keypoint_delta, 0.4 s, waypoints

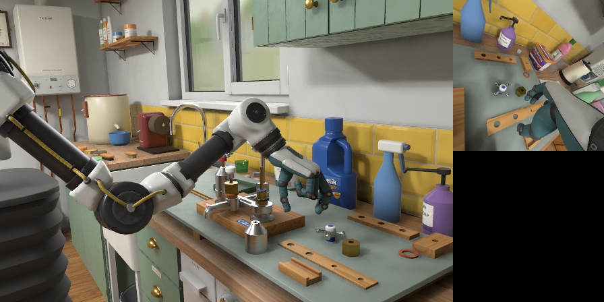R 153 271 800, 1 100 0, 98 -1 -22, 51, tips 15 14 125, 24 79 125, 6 80 125, -10 41 65, -21 40 59. Base. Camera 416, -1 18 98, 100 4 0

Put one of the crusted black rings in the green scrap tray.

R437451573503499499494500501t500500500i500500500m500500500r500500500l500499501 B500500500
